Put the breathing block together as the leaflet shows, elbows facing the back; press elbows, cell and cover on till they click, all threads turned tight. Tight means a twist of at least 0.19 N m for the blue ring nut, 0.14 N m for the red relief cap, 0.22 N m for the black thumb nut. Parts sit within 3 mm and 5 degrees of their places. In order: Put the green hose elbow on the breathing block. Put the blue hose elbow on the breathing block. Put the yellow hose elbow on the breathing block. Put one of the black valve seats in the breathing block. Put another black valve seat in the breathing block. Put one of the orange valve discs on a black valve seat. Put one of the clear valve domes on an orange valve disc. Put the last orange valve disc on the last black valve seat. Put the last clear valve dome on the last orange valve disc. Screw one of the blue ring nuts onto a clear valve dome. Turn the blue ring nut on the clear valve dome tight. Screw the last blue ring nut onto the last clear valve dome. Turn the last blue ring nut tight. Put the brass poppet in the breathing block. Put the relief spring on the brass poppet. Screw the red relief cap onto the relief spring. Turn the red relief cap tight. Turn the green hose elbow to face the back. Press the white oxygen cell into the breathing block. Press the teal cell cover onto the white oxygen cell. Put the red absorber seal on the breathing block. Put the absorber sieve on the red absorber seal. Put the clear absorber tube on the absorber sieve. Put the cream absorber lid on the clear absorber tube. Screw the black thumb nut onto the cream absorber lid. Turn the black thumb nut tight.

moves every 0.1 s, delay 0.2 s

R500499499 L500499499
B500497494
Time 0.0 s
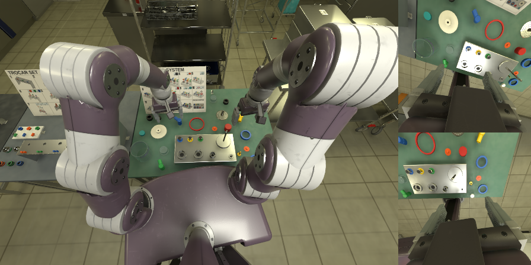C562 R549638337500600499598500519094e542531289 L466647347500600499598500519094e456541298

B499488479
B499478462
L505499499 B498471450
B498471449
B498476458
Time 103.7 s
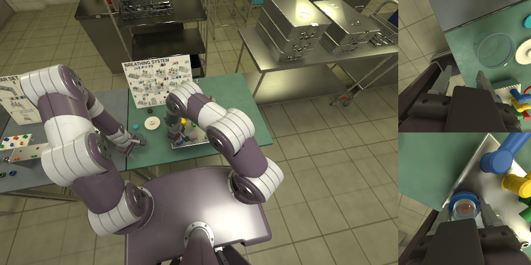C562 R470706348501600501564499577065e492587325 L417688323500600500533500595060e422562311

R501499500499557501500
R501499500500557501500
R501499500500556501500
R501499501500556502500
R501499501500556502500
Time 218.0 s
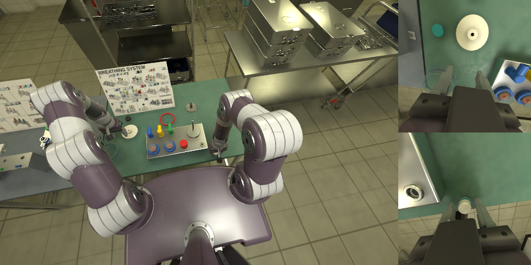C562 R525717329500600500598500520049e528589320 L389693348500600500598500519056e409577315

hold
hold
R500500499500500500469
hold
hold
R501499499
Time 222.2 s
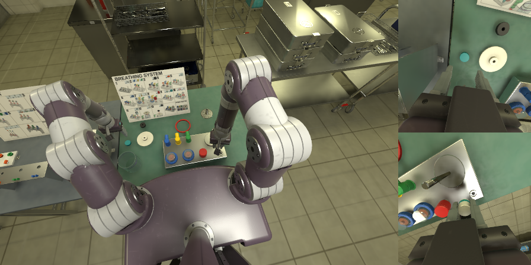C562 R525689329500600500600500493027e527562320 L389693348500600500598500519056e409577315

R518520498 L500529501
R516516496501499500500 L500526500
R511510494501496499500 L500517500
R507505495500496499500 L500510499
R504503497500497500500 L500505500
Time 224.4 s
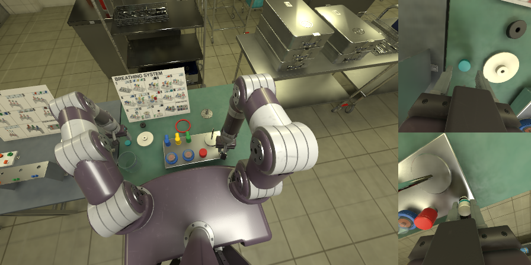C562 R533700327500600500600500493027e534573318 L388709349500600500598500518056e407591319

R500513499 L501522498500500500500
R501511499 L501515499
L501508500
hold
R500505500
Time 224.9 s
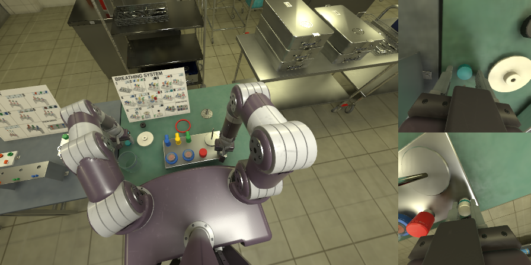C562 R532706327500600500600500493027e534579318 L389720349500600500598500518056e406601320

R500502500 L501498500
R500501500
hold
hold
hold
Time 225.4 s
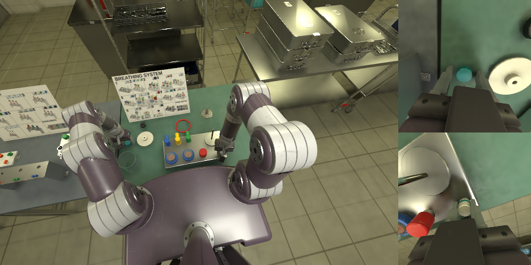C562 R532705326500600500600500493027e533579318 L388721349500600500598500518056e406602320

hold
hold
L500499500
L499499500
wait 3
R501499499
hold
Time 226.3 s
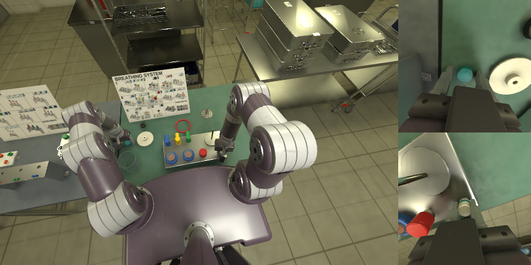C562 R532705327500600500600500493027e533579318 L388721349500600500598500518056e406602320

L501499499
hold
R500500500500500500515
hold
R500501500
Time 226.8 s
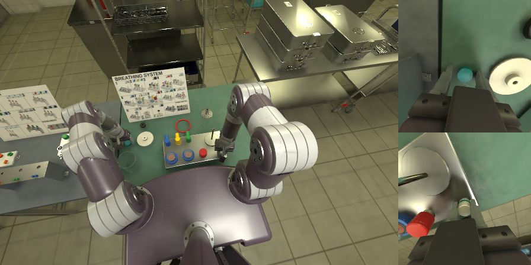C562 R532705326500600500600500493027e534579317 L388721348500600500598500518056e406602320

hold
R501497499
R501490499
R500483499500501500500
R498477500500503500500
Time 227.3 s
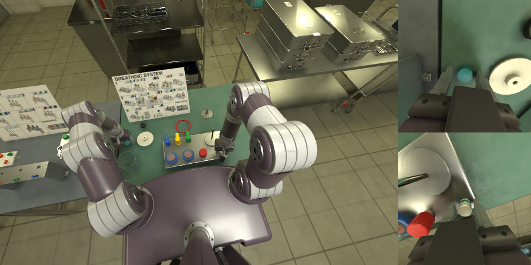C562 R532705326500600500600500493042e533579317 L388721348500600500598500518056e406602320

R492474504499509500500
R481476511499521501500
R470480517497530501500
R462483521495533502500
R457486523493532504500
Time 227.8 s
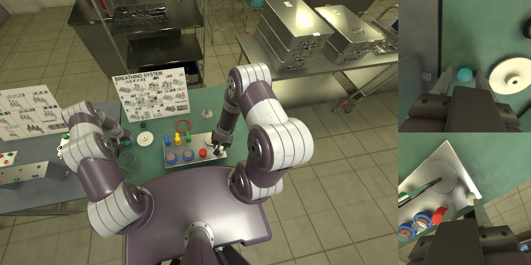C562 R526693330500600500596500472042e530567320 L388721349500600500598500518056e406602320

R452491528490527508500e482498523
R450497534487521512500
R455506541485512513500
R461517546486504514500
R468527547488498513500
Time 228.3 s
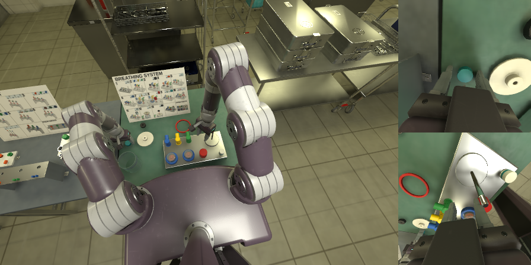C562 R503689345486598484572499431042e518564334 L388721348500600500598500518056e406602320

R471533543490496512500
R472534532494499508500
R474530521498504505500
R479521511501507503500
R485513504501508501500
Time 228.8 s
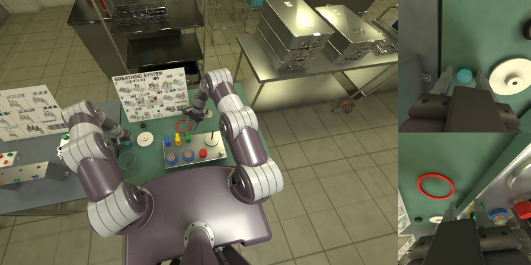C562 R486704366471589466573498432042e516593346 L388721348500600500598500518056e406602319

R491507501501506501500
R495504501501504501500
hold
hold
hold
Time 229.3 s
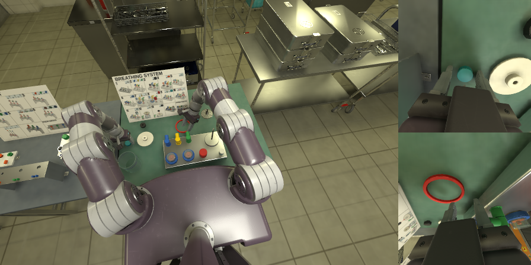C562 R480710369466589470566500425042e514602347 L388721348500600500598500518056e406602319

hold
hold
R501504499500501500484
R502510499
R502517499
R503521500
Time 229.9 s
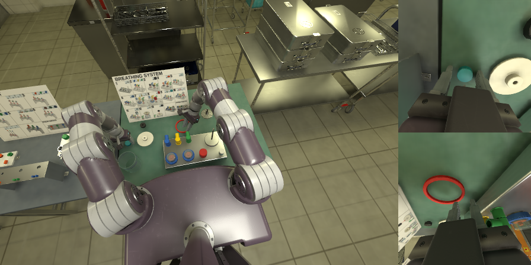C562 R480711369466589470565500424026e514603347 L388721348500600500598500518056e406602319

R502518500
R502512499
R501505499
hold
hold
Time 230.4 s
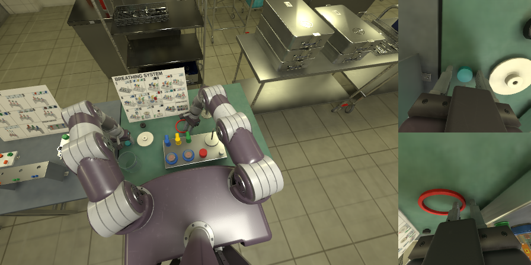C562 R480720368466589470565499424026e514612347 L388721348500600500598500518056e406602319

hold
hold
R501499499500500500474 L501499499500500500469
hold
hold
hold
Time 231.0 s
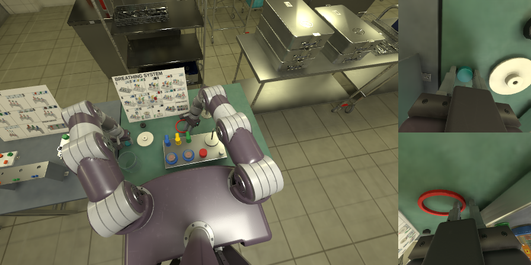C562 R480720369466589470565500424009e514612347 L388721348500600500598500518035e406602319

hold
L501498500
R501493499 L501492499
R502486499 L502485499
R510478497 L509478497500499500500
R521474495 L519473496500498500500
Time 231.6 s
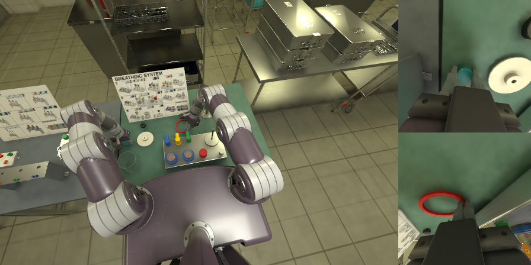C562 R480718369466589470565500424006e514611347 L388719348500600500598500518034e406601319

R538473492500499500500 L535470494500497500500
R551474490500498500500 L549470491499496499500
R559474488 L556471490499495499500
R561475486499497499500 L558472490500494499500
R562478485499496499500 L559474489500494499500
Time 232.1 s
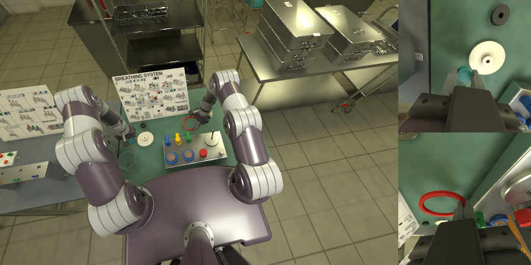C562 R497705365465589471566501425006e523595348 L404705345500600500597500523034e415585320

R562480485499495499500 L560476489500494499500
R563483483500494499500 L561478490499494499500
R563485482500492498500 L561481490499494499500
R563486481499491498500 L562484490500494499500
R562486481499490499500 L563486490500494499500
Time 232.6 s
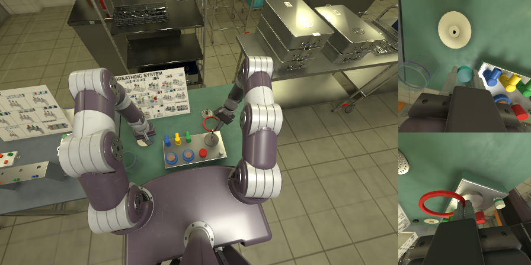C562 R529695358467589469571502430006e544581347 L435692340499600500594501534034e436569319

R557488482499490499500 L563489490500494498500
R548490483499491499500 L563491491500494498500
R534493488500494498500 L564494492500493498500
R521495493500496498500 L564496492499493499500
R509497496 L564499492499494499500
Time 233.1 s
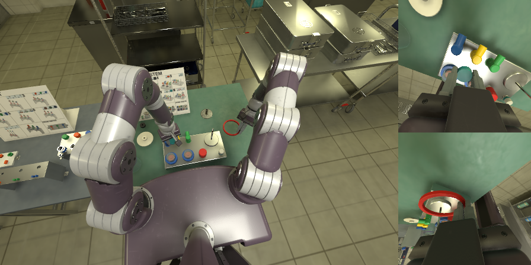C562 R557689350473589464581501442006e562575341 L467686336499600501589501545034e459563314

L564500492500494498500
L564503491500493498500
L564505491500493498500
L563508491500493498500
L560510490500493498500
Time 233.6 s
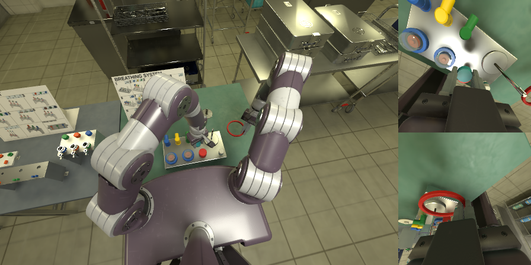C562 R561688348475589463583500444006e564574340 L501687332499600500583501556034e482565308

L552511491500495499500
L542511492500496499500
L529509494500497498500
L518505496
L510503497500499499500
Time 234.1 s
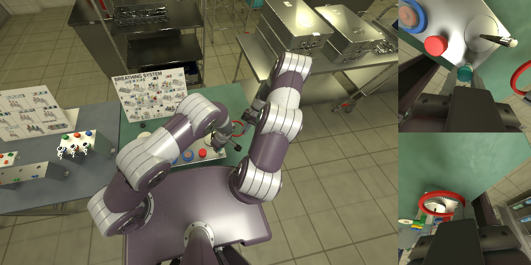C562 R560688349475589463583500444006e564574340 L527693327499600500577501564034e498576302

L505502498
hold
hold
hold
hold
hold
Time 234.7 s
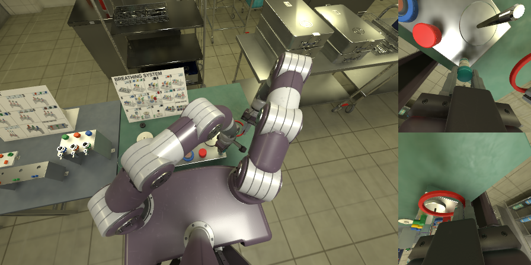C562 R561688349475589463583500444006e564574340 L531694327500600499576500565034e501579301

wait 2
L499499498
R498499498
hold
R499498499
hold
L499500499
L498503499
L497507500501500500500
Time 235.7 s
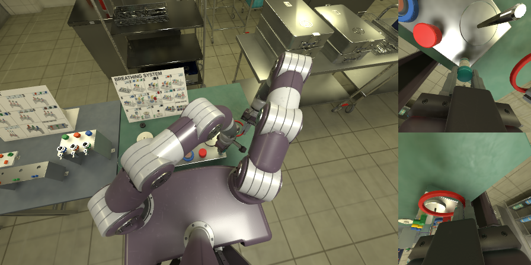C562 R560688348475589463583500444006e564574340 L531694327500600499576500565034e501579301

L497510500
L498512500
L499512499
L499511499
L499509499
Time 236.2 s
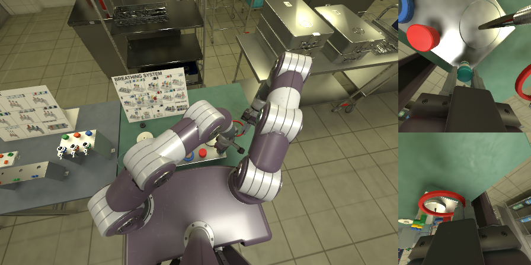C562 R560688348475589463583500444006e564574340 L530699327500600500576500565034e502582302

L499508499
L499505499
hold
L499502499
L499499499
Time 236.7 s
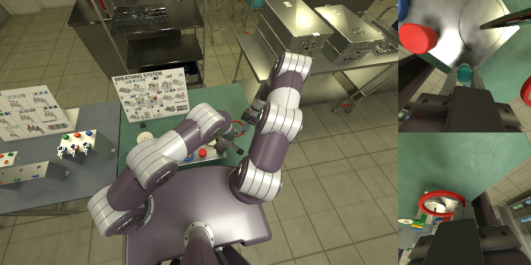C562 R561688349475589463583500444006e564574340 L531702327500600500576500565034e503585303

hold
hold
hold
L499499499500500500515
hold
hold
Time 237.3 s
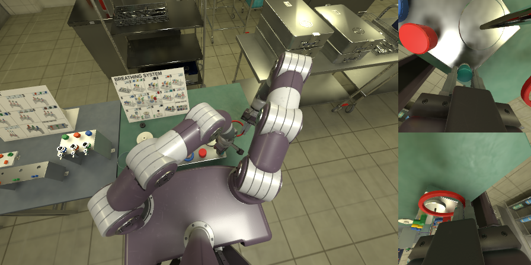C562 R560688348475589463583500444006e564574340 L530702327500600500576500565034e502585303

L499498499
L499492498
L498485498
R495495497 L494479498501498499500
R490488496 L486475499500496500500
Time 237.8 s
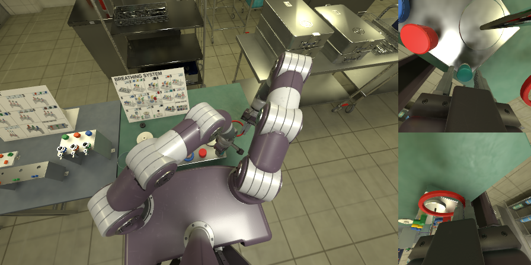C562 R560688348475589463583500444006e564574340 L530701327500600500576500565049e502584303

R482478494 L468477497500493500500
R474469492 L451481495500492500500
R465460489499502501500 L440486493500493500500
R459456488499504501500 L436491492500495501500
R456463487 L434495489500498501500
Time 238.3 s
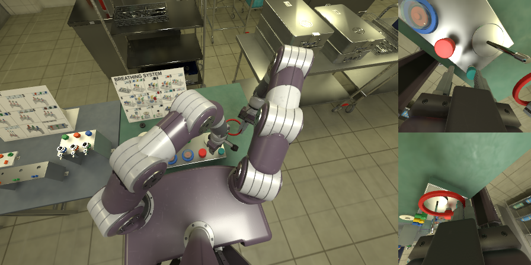C562 R553680346475590463583500444006e558566337 L518690326501600501570499571049e494571302

R455474486499500502500 L434497488500501501500
R459484487499498502500 L434498488500503501500
R467493490500497501500 L434499488
R479508494500497501500e490498499 L434500489500502501500e455496505
R490522496e495514515 L434500488499502501500e449499498
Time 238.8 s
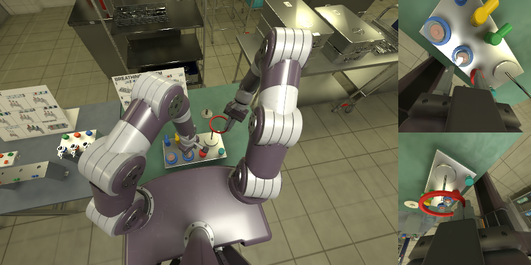C562 R532664341474589463582500442006e545552328 L485687322501600501569499573049e476562306

R496534498e499524523 L434499488499502501500e446500491
R499540500e500530523 L434498490499502500500
R500540500 L434499490499502500500
R500536500 L433498491500502501500
R500526499 L433498491500502502500
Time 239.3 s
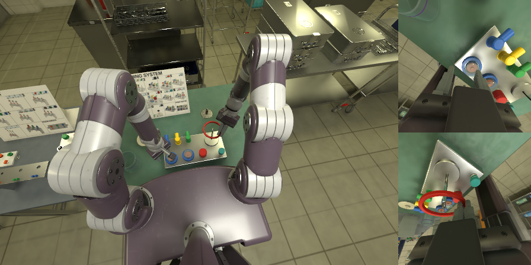C562 R527676339474589461583500445006e541560336 L450687316501600501571499570049e449560310

R500517498 L433497490500503502500
R500510498 L432497490
R500505500 L433497491500502502500
L441498493499502502500
R501500499 L451498494499502502500
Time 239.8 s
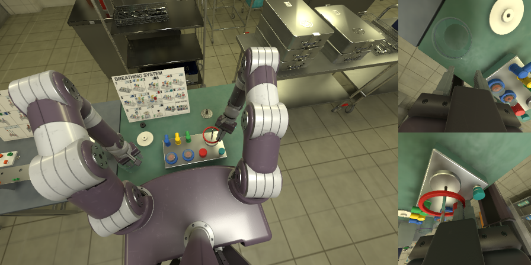C562 R527689339474589462583500444006e542571342 L417687310502600501574498567049e418560304

L464497496
L476497498e490500493
L485497500
L492497501500501500500
L496498501
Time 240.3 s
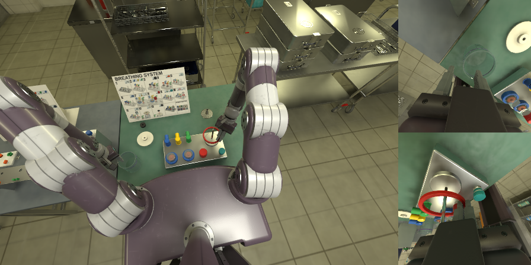C562 R527689339475589462583500444006e542571342 L395688306500600500576500566049e401561300

Le504500495
hold
L499498500
Le504501495
Le504501495
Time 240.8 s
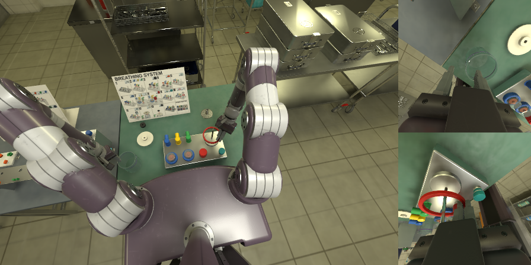C562 R527689339475589462583500445006e542571342 L393687306500600500576500565049e400560299

Le504501495
Le504501495
Le504501495
Le504501495
L501499499
R502500500
hold
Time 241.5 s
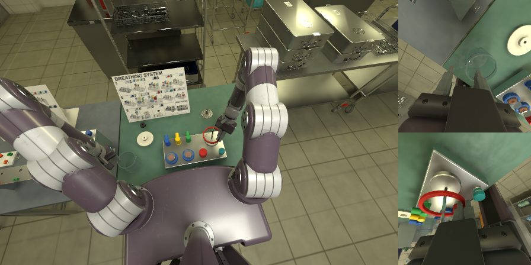C562 R527689339475589462583500445006e542571342 L393687307500600500576500565049e400560299

L501499499
Le503502496
Le503502496
L501499499500500500500
hold
